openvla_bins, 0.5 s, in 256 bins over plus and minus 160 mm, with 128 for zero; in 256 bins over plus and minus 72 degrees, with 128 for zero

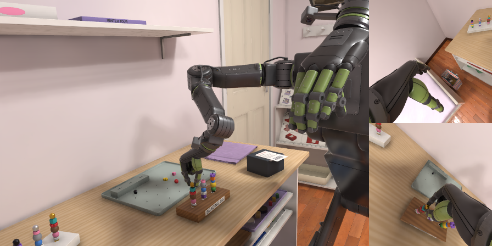R 26 194 938, 6 97 22, -79 -8 60, 1, tips 13 35 125, 18 57 126, 7 45 72, -10 41 64, -21 41 57. L 220 -11 467, 7 97 22, 84 -18 51, 96, tips 15 12 123, 21 -106 124, 4 -106 125, -13 -107 122, -28 -104 102. Base. Camera 511, -7 -97 -22

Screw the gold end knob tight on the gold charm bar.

128 128 128 128 128 128 23 127 118 130 126 138 130 128 128 128 128 128 128 128 128 128 128 128 128 128 128 128 255 128 128 128 128 128 128 128 128 128 128 128 128 128 128 128 128 128 128
